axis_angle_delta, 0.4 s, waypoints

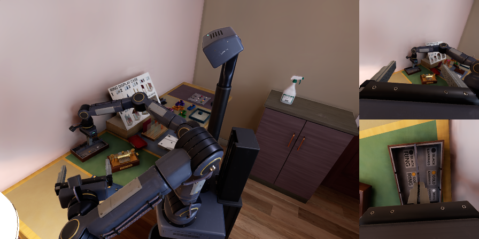R 657 -262 908, 1 3 -100, 86 -52 0, 3. L 369 267 1294, 41 -91 -7, -91 -41 0, 110. Base. Camera 96 688 1779, 2 -84 -54, -99 -9 10

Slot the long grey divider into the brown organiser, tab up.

right position: 0.0 0.1 -1.5; rotation: -0.94 0.34 0.00 1.0; gripper: 0.0
left position: 0.0 0.0 0.0
base: 0.0 0.0 0.0
